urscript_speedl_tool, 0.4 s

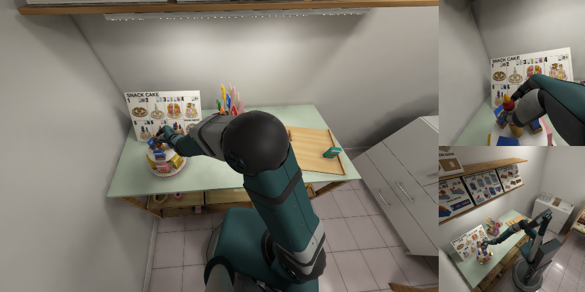R -298 553 416, -81 59 1, 0 -2 100, 10, tips 16 30 124, 15 65 126, 7 45 63. Base. Head 18 56. Camera 771, 0 83 56, 100 0 0

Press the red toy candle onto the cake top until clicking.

speedl(in_tool([-0.015, 0.000, 0.010, 0.00, 0.00, 0.00]), a=5)
rq_move(255)
set_thumb([0.000, 0.000, 0.000])
set_index([0.002, -0.003, -0.002])
set_middle([0.000, 0.000, 0.000])
set_base([0.000, 0.000, 0.000])
set_head([0.00, 0.00])
